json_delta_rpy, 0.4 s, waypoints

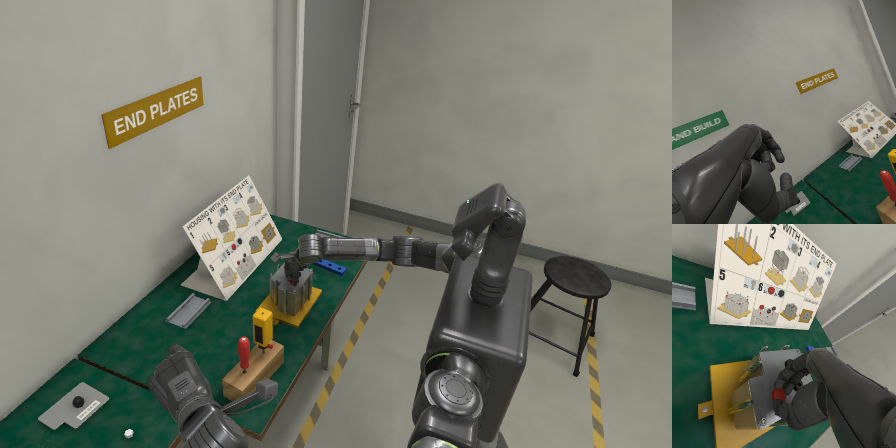R 560 -317 131, -1 1 -100, 70 -71 -1, 12, tips 14 33 124, 24 60 125, 5 61 125, -10 43 56, -22 42 51. L 450 341 447, 44 -49 -75, -74 27 -61, 7, tips 18 -31 106, 18 -63 108, 6 -44 74, -10 -40 66, -21 -39 60. Base. Camera 39 782 1138, 28 -79 -54, -93 -37 7

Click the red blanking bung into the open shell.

{"right": {"position": {"x": 0.1, "y": 0.2, "z": 0.5}, "rotation": {"roll": 0.0, "pitch": -0.1, "yaw": 0.0}, "grip": 0.27, "thumb": {"thumb_x": 0.4, "thumb_y": -7.2, "thumb_z": 0.3}, "index": {"index_x": 0.3, "index_y": 7.0, "index_z": 0.3}, "middle": {"middle_x": 0.5, "middle_y": 7.4, "middle_z": 0.4}, "ring": {"ring_x": 0.0, "ring_y": -1.5, "ring_z": 3.5}, "little": {"little_x": 0.0, "little_y": -1.0, "little_z": 3.0}}, "left": {"position": {"x": -0.1, "y": 0.3, "z": 0.0}, "rotation": {"roll": 0.0, "pitch": -0.1, "yaw": 0.0}, "thumb": {"thumb_x": 0.0, "thumb_y": 0.0, "thumb_z": -0.1}, "index": {"index_x": 0.2, "index_y": 1.0, "index_z": -0.2}, "middle": {"middle_x": -0.1, "middle_y": -0.4, "middle_z": -0.2}, "ring": {"ring_x": -0.1, "ring_y": 0.6, "ring_z": -0.7}, "little": {"little_x": 0.2, "little_y": 0.0, "little_z": 0.0}}, "base": {"forward": -0.6, "left": 0.9, "turn_left": 0.0}}
